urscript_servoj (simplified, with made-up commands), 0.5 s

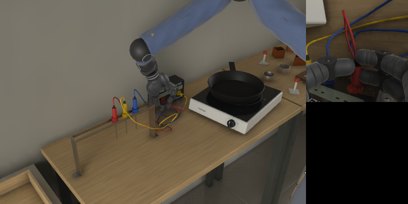R joints 119 18 -139 91 -79 28 77, 792 -279 897, -19 -36 -91, 30 86 -41, 2, tips 0 -14 158, 15 6 161, -15 14 161. Torso joints 589. Base. Camera 127 800 1727, 48 -69 -54, -83 -56 -1
servoj([2.0840, 0.3136, -2.4185, 1.5812, -1.3702, 0.4837, 1.3462])
rq_move(252)
set_thumb([0.000, -0.014, 0.158])
set_index([0.015, 0.006, 0.161])
set_middle([-0.015, 0.014, 0.161])
set_torso([0.589])
set_base([0.000, 0.000, 0.0000])

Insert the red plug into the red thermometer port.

servoj([2.0965, 0.3221, -2.4211, 1.6217, -1.3412, 0.4123, 1.3283])
rq_move(255)
set_thumb([0.000, 0.006, 0.144])
set_index([0.015, -0.011, 0.149])
set_middle([-0.015, -0.005, 0.150])
